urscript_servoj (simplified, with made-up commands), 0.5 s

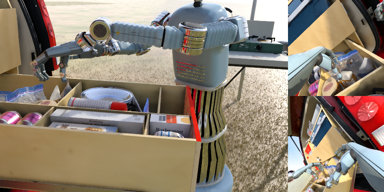R joints -23 49 26 136 2 -14 136, 492 -338 253, 62 77 -10, 78 -61 11, 108, tips 16 23 126, 25 155 127, 7 155 127, -11 156 122, -28 156 103. L joints 101 22 -64 53 87 -44 -6, 722 -189 213, 3 -5 -100, -57 82 -5, 48, tips 16 -55 128, 25 -119 127, 6 -121 127, -11 -123 122, -27 -126 106. Torso joints 213. Camera 1265 643 491, -74 -59 -33, -64 77 5
right: servoj([-0.4051, 0.8619, 0.4461, 2.3662, 0.0397, -0.2414, 2.3715])
right: rq_move(0)
right: set_thumb([0.016, 0.023, 0.126])
right: set_index([0.025, 0.155, 0.127])
right: set_middle([0.007, 0.155, 0.127])
right: set_ring([-0.011, 0.156, 0.122])
right: set_little([-0.028, 0.156, 0.103])
left: servoj([1.7608, 0.3891, -1.1218, 0.9330, 1.5140, -0.7680, -0.0966])
left: rq_move(141)
left: set_thumb([0.016, -0.055, 0.128])
left: set_index([0.025, -0.119, 0.127])
left: set_middle([0.006, -0.121, 0.127])
left: set_ring([-0.011, -0.123, 0.122])
left: set_little([-0.027, -0.126, 0.106])
set_torso([0.213])

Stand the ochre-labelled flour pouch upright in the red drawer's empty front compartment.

right: servoj([-0.4055, 0.8606, 0.4464, 2.3663, 0.0391, -0.2429, 2.3711])
left: servoj([1.7435, 0.3836, -1.1229, 0.9298, 1.5073, -0.7552, -0.1046])
left: rq_move(167)
left: set_thumb([0.016, -0.061, 0.127])
left: set_index([0.025, -0.116, 0.127])
left: set_middle([0.006, -0.117, 0.127])
left: set_ring([-0.011, -0.113, 0.122])
left: set_little([-0.027, -0.116, 0.106])
